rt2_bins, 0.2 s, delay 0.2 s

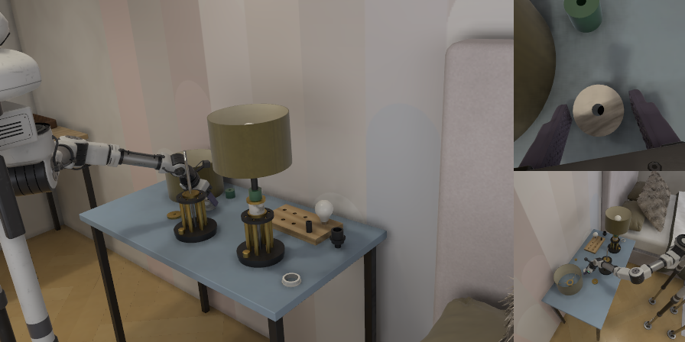R 914 187 31, 54 5 -84, 9 -100 -1, 60. Base. Camera -189 -1216 802, 65 67 -35, 69 -72 -8

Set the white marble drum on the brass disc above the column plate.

0 128 128 128 128 128 128 177 128 128 128
